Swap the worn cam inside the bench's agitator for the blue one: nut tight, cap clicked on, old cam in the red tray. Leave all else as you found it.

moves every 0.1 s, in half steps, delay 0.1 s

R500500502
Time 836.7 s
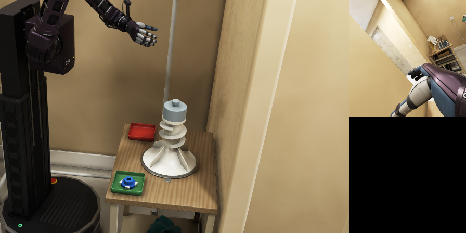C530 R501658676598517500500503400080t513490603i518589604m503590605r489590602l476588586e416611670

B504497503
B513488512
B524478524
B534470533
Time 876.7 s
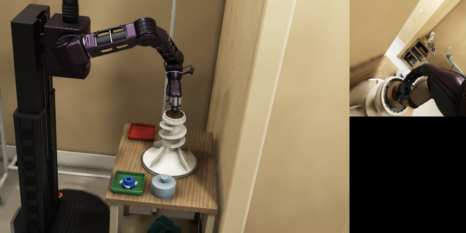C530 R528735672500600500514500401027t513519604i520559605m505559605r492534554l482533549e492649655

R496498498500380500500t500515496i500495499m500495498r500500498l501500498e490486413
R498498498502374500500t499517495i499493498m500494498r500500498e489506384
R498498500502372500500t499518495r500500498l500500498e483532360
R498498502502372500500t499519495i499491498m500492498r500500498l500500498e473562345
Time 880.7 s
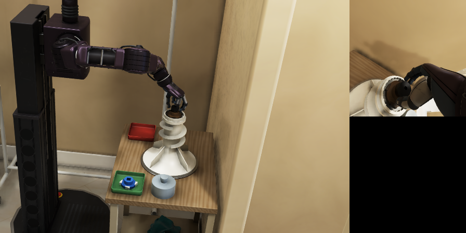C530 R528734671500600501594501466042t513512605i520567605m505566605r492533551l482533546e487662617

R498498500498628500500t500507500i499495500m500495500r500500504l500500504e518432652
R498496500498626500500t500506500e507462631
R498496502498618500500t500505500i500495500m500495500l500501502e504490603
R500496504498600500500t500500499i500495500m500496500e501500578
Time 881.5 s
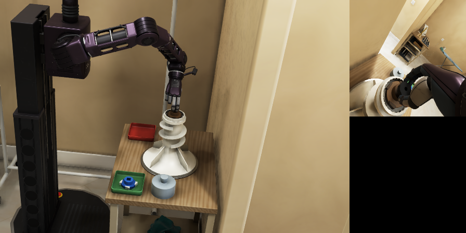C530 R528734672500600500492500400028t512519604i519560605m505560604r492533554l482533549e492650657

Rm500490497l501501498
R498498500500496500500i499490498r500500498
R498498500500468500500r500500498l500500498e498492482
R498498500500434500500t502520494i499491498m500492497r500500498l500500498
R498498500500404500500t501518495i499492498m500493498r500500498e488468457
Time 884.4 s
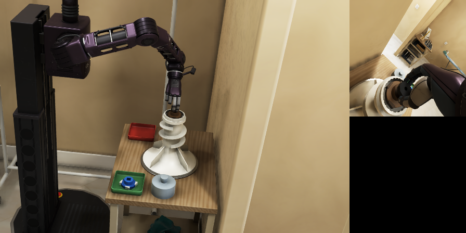C530 R528734672500600500502500400029t511519604i519560605m505560604r492534555l482533549e492649656

R500496498500384500500t503521494i499490498m500491498r500500498l501500498e489478427
R500498498500374500500t502522494r500500498e490500391
R500498500502372500500t501521494i500491498r500500498l500500498e486518370
R500498502502372500500t500518495i500493498m500495498r500500498l500500498e478544353
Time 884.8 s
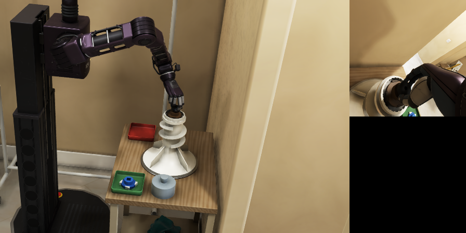C530 R528734671499600500568500427025t513520604i519559605m505557604r492534552l483533547e490646642

R500498502502370498500t499513497i500495499m500497499r500500498e467570344
R500498502502372498500t499509498i500497499m500498499r500500498l500501498e455572357
R498498502500376498500t499507499i500498500m500499500r500501498
R498498502500390498500t499506499e464518438
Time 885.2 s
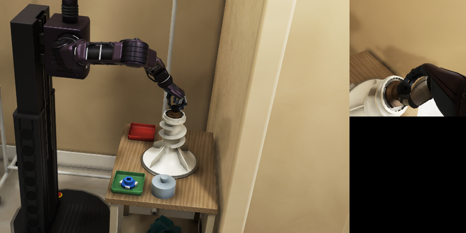C530 R528734671499600500600501507026t512520604i520559605m505558605r492533549l482533544e484657614

R498498504500414498500t499505499l500501500e476516459
R500498504502476498500t500501500i500498500m500499500l500500501
R500498504502542498500t501499500i500500499m500500499r500499501
R498498504500592500500t501497500i500503500m500503500l500499500
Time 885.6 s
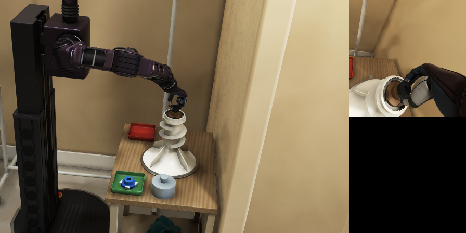C530 R528734671500600500582501557027t511520604i520560605m505559605r492534548l482534544e480661605

R498498504500614500500t501495500i500505500m500505500
R500498504500624500500t501493500i500507500m500507500r500500503l500500501e548486583
R500500504498626500500i500504500m500505500l500500502e551444621
R500498502496626500500t501497500r500499503l500499504e540418647
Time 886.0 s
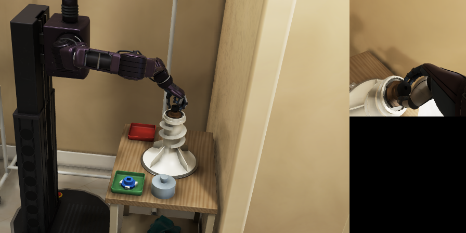C530 R528734671499600501599502488037t512515604i520565605m505564605r492533550l482533544e486664614

R498498502496626500500t501507500i500495500m500496500r500500504l501499505e523420655
R498496500496626498500t500506500e511444642
R500494500496626498500t500506500i500495500m500496500e507478619
R500494500498610500500t500503500i500495500m500496500e504498589
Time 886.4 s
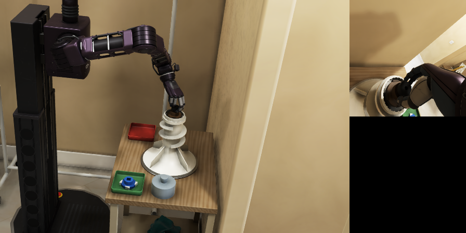C530 R528735671499600501554501416034t513517605i520563605m505563605r492533554l482532549e492650643

R500496502500584500500t501502500i499499500m501500500e500500566
R500498502500522500500t501509498i499497499m500498499r500501499l500501499
R500498500500456500500t502517495i499494498m500494498r500500498l500500498e493482487
R498498498500408500500t503521494i499491498m500491498r500500497e490472457
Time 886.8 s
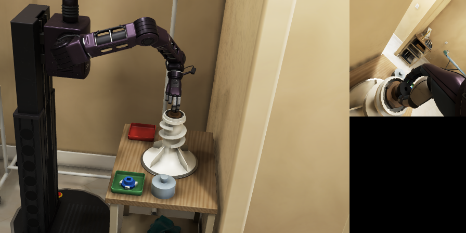C530 R528734672500600500502500400030t512518604i520560605m505561605r492534555l483533550e492649656

R496498498500386500500t501520494m500493498l500500498e491480427
R496496498500374500500t500521494i499491498m500492498r500500498l501500498e490498395
R498498500502374498500t499521494r500500498e486518374
R498498500502374498500t498520494m500493498r500500498l501500498e478544351
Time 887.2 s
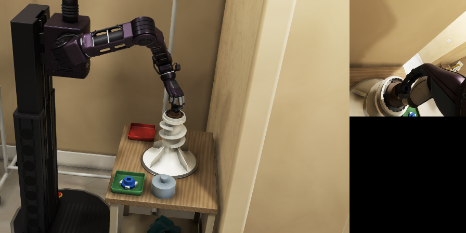C530 R528734672499600500568501427025t515521604i520559605m505559604r492533552l482533547e490646642

R498498500500372498500t498517495i499493498m500494498r500500498e467568342
R498498500500374498500t497514496i500494499m500495498r500500498l500500498e457566363
R498498498500376498500t497511497i500496499m500496499r499501498e454542397
R498498500500392498500t496510497m500497499l500501499e464522436
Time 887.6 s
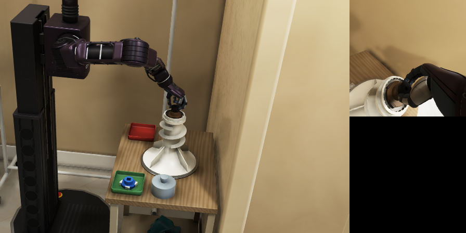C530 R528734672499600500600501507025t514521604i520559605m505559604r492533550l483533545e484657614

R500498500502416498500t497507498i499496499e476516459
R500498500502476498500t499503500i500498500m500498500r501500500l501500500
R500498500500542498500t501499500i500501500m500501500r501499501l500499500
R500498500498592500500t501497500i500503500m500502500
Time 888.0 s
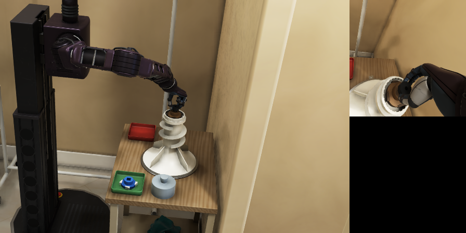C530 R528734672499600500582500557027t513520604i520560605m505560605r492534548l483534544e480661605

R502498500500614500500t501495500i500504500m500504500
R500500502500624500500t500492500i499506500m500506500r499500503l500500502e547488579
R497500506500626500500t499494500i499504500m500504500l500500503e549444617
R497498506498626500500l500500505e540418647
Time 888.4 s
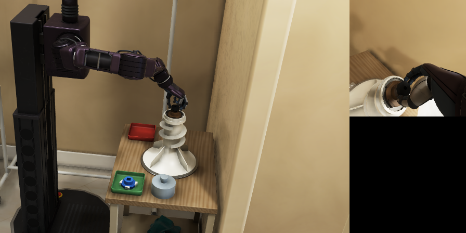C530 R528734671499600501599501488036t514516604i521564605m506565605r492533550l482533545e486664614

R498496502496626500500t499506500i500495500m500496500r500501504l500500504e523418655
R500496500496626500500t499506500i500495500e511446642
R500496500498624500500i500495500m500496500e507480617
R500498502500608500500t500499500i500496500m500496500e504498587
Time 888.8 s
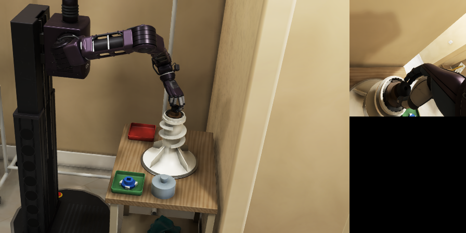C530 R528734671500600500553500415035t513516604i520563605m506564605r492534554l482533550e492650643

R500498502500586500500t501501500i500500501m499500500e499500568
R500498502500552500500t501508499i500498500m500498500r500500499l500500499
Rt502517496i499494498m500495498r500500497l501500498
R498498500500504500500t502522494i499491497m500491497
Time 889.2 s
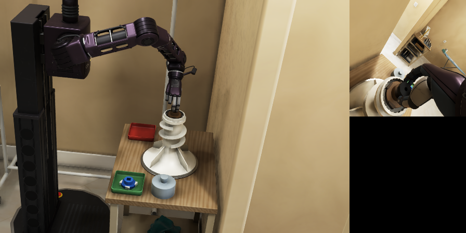C530 R528734672500600500494500400031t512517604i520561606m505562605r492534555l482533550e492650657

Ri499492498l501500498
R498498498t503521494i499490498m500491498r500500498l500500498
R498498498498484500500i499491498m500492498r500500498
R498498498498450500500t504520494m500493498r500500498l500500498e494482479
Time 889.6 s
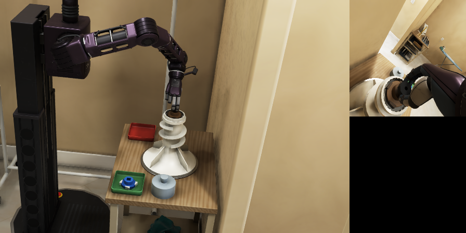C530 R528734672500600500492500400026t511520604i520558605m505559604r492534552l483533547e492650657

R498498498500418498500t503520494i499492498r500500498
R500498498502392500500e488470441
R500498498500378500500m500494498r500500498l500501498e491490407
R500498500500374500500t501520494e490508378
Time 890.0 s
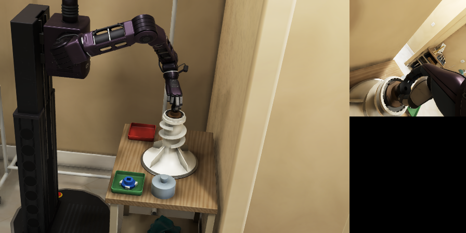C530 R528734672500600500541500409026t513520604i520558605m505558604r492534550l482533545e490646651

R500498500502372500500r500501498e483532360
R498498502502370500500l500501499e473562343
R500498502502372498500e460572348
R500498500502372498500t500518495r499501499e453556379
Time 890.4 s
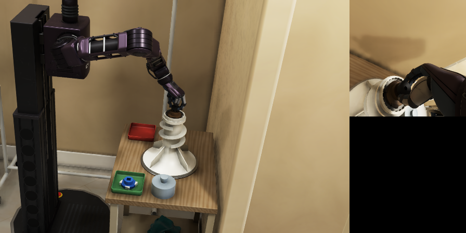C530 R528734671498600500596501474026t513520604i520559605m505558604r492535548l482534543e488652624

R498498502500382498500e459528422
R498498504500398498500e471516451
R500496502502426496500e481512470
R500494502502462496500
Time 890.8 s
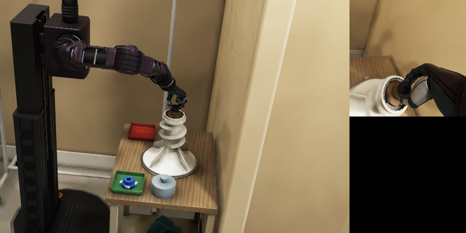C530 R528734671498600499586502552026t513521604i520559605m505559604r491535547l482534543e480659607

R498492502
R498486502
R498480502500502500500
R500474502500506500500
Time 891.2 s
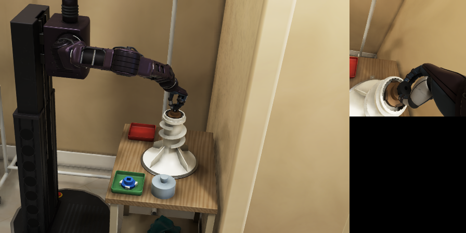C530 R528733671500600500576500565026t512521604i520559605m505559604r491535547l482534543e479659605

R498476504500508500500
R498480504500510500500
R498486504500508500500
hold
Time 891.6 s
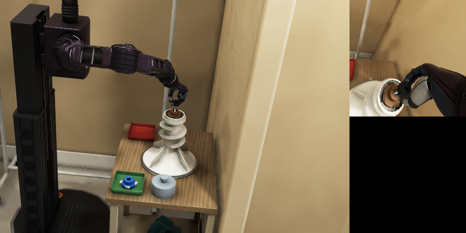C530 R528728671500600500579500561026t512521604i520559605m505559604r491535547l482534543e478657605

hold
hold
R483502504504496496500
R465504511509492491500
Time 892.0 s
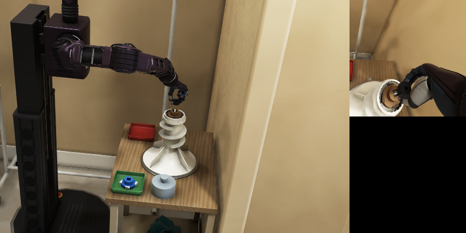C530 R528727671500600500580500560026t512521604i520559605m505559604r491535547l482534543e478657605

R436510516516486483500
R412516522520482476500
R399522526523478474500
R401528527522476476500
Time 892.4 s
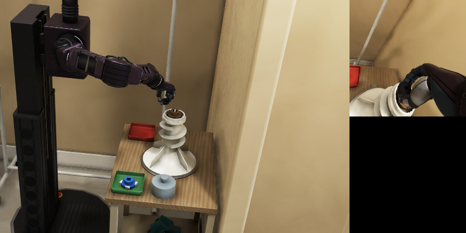C530 R514730675512598513572482567026t512521604i520559605m505559604r491535547l482534543e472666596

R417546524516478483500e453610467
R440566520505480492500e465606485
R456588516496480502500e478592500
R465600513489480507500e487578509
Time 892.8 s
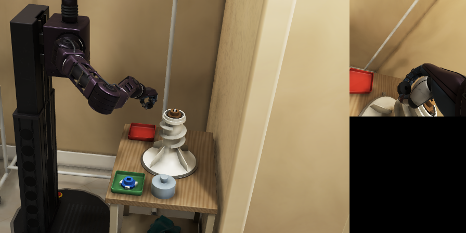C530 R499741680519596523559470575026t512521604i520559605m505559604r491535547l482534543e464686589

R469606513487480509500e492574517
R469608513487482509500
R473608511487486509500
R477606510487490509500
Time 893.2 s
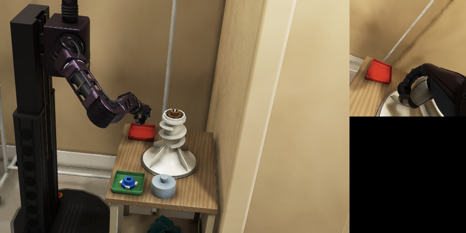C530 R492763682510598516550481584026t512521604i520559605m505559604r491535547l482534543e462702592

R483606508485496509500
R485606509483498508500
R487600507485500509500
R491592507487500507500
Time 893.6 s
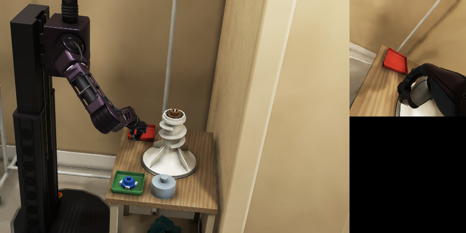C530 R489785683504600506548493588026t512521604i520559605m505559604r491535547l482534543e464712600

R493574505489500505500
R496556504
R498534502
R498518502t500513497i499493499m500495499r500501500
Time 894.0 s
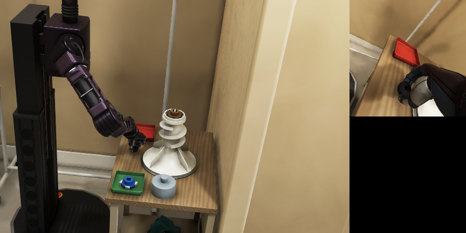C530 R488799683500600501548499588026t512521604i520559605m505559604r491535547l482534543e465720606

Rt500505499i500498499m500498499r500501500
R500500502498500500500t500499500i500501500m500501500r500499500
Rt500497500i500503500m500503500r500499500
Rt500495500i500505500m500505500
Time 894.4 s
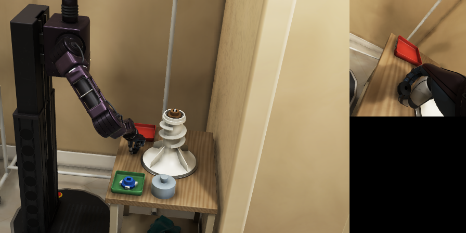C530 R487801683500600500548500588029t512519604i520560605m505560605r491535547l482534543e465721607

Rt501493500i500507500m500507500r500500503l500500502
Ri500504500m500504500r500499503l500499503
Rr500499506l500499505
Rt500499500
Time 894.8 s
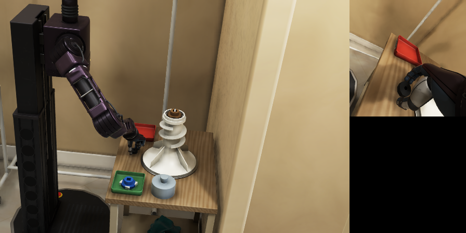C530 R487801683500600500548500588041t513512604i520566605m506566605r492534550l482534545e465721607

hold
Rr500500502l500500501
Rr500500502l500500501
hold
Rl501500501
R500496500
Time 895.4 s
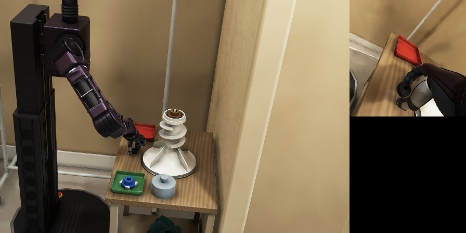C530 R488801683500600500548500588042t513512604i520566605m506566605r492534555l481533549e465721607

R500486500
R500470500502500500500t500497500i500503500m500503500
R500450500504500498500
R504426500506500497500
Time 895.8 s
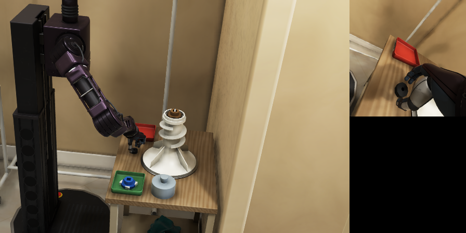C530 R488797683500600501548499588044t513511604i520568605m506568605r492534555l482533549e465720606

R508408499511500495500
R510396497515502491500
R515390493517502490500e490444457
R519388494517504490500
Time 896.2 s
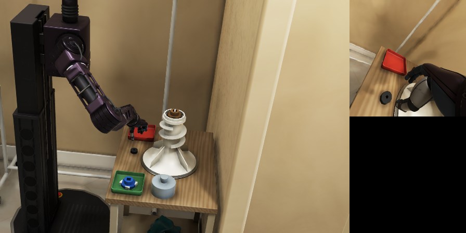C530 R490777683505599509549489587047t513509604i520569605m506569605r492534555l482533549e464711599

R523392494515510491500
R527394493513516493500
R531394491511518491500
R533394489511520491500
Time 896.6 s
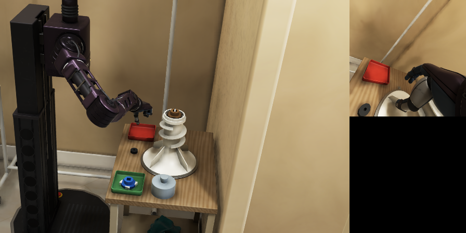C530 R495755681513597518554478581047t513509604i520569605m506569605r492534555l482533549e462701592

R533396489511522491500
R539404490509524493500
R547416488506526497500e509460495
R562436486502530502500
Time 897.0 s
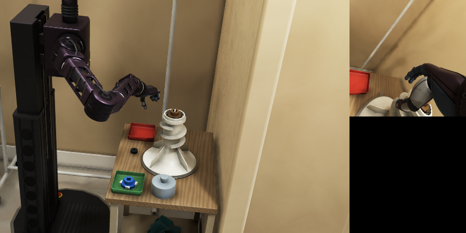C530 R503734678521595522565469570047t513509604i520569605m506569605r492534555l482533549e460693588

R578458481497534506500
R584476480493536509500
R582482480491536509500
R570486485493532509500
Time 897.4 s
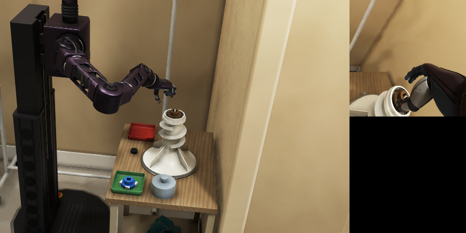C530 R519726674521597515581474552047t513509604i520569605m506569605r492534555l482533549e466687591

R549490489495524506500
R529496493496514504500
R512500497
R502502502
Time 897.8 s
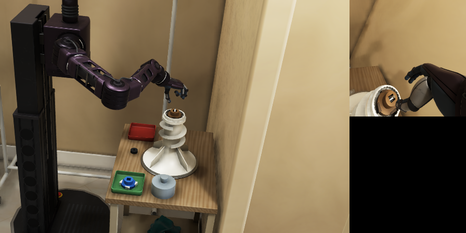C530 R528724671519598509589479541047t513509604i520569605m506569605r492534555l482533549e472685595

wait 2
R498500502
hold
R498502502
R498510502498500504500
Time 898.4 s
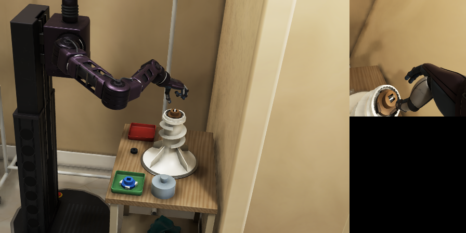C530 R528725671519598509589479541047t513509604i520569605m506569605r492534555l482533549e472685595

R500522502497502508500
R502538504495500514500
R500550504492500515500
R500550504493500513500
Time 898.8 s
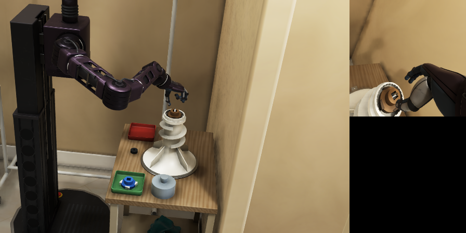C530 R528729671514599507590485541047t513509604i520569605m506569605r492534555l482533549e473686597

R500542502495500510500
R498528502
R498516502
R498506502
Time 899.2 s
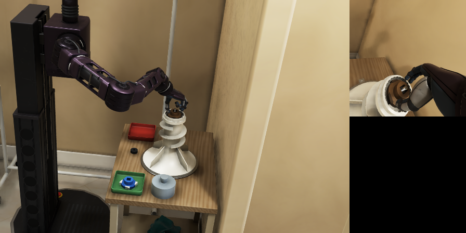C530 R528738671506600503591493541047t513509604i520569605m506569605r492534555l482533549e475689599

hold
hold
Rt500507500i500494500m500495500
Rt500512500i500488500m500489500
Rt500509500i500492500m500492500
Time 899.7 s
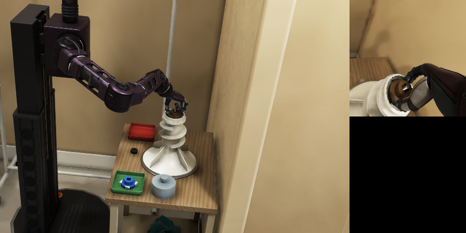C530 R528739671506600503591493541045t513510604i520568605m506568605r492534555l482533549e475690599

Rt500505500i500498500m500499500
Rt501511498i499496499m500498499r500500498l500500499
Rt502519495i499493498m499494498l500500498
Ri499491498r500500497
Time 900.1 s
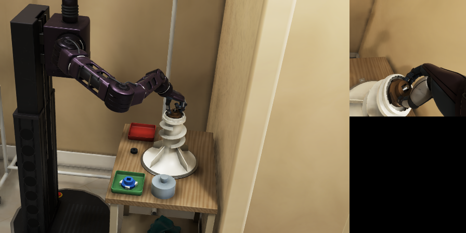C530 R528739671506600503591493541033t512517604i520563605m506563605r492534555l482533549e475690599

Rt502518496i499488498m500491498l501500498
Rt501517496r500500498l501500498
Rr500500498
Rr500500498l500500498
